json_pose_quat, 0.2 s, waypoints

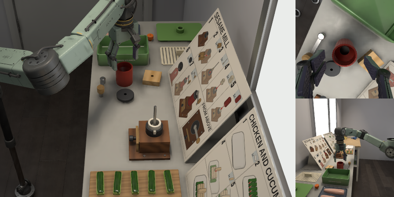R 590 296 97, 1 0 -100, 47 88 1, 79. Base. Camera 1185 -740 1006, -32 67 -67, 89 45 2
{"arm": {"position": [0.590, 0.296, 0.097], "rotation": [0.002, 0.244, 0.970, 0.002], "gripper": 0.079}, "base": [0.000, 0.000, 0.000]}

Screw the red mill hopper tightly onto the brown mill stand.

{"arm": {"position": [0.591, 0.296, 0.098], "rotation": [0.000, 0.244, 0.970, -0.001]}}
